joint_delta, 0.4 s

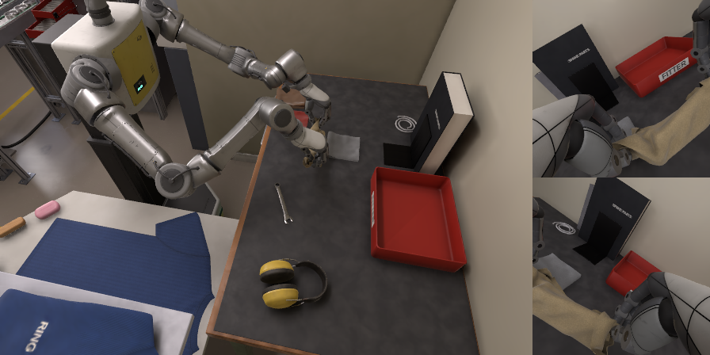R joints 52 36 -31 94 39 -83 42, 773 -200 1076, 3 9 -100, 100 7 3, 0, tips 19 50 132, 25 64 136, 7 62 135, -11 58 131. L joints 59 15 -39 84 26 -84 52, 771 -11 1059, 2 -14 -99, -100 8 -3, 0, tips 18 -47 132, 23 -63 136, 6 -60 135, -11 -56 131. Torso joints 790. Base. Camera 760 -886 1820, -12 61 -78, 98 19 -1

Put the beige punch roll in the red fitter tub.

R502499500494501502498500t502521489i497482493m500492497r500500500 L503499501493502503498500t502476488i499518493m500507497r500500500 B538503484
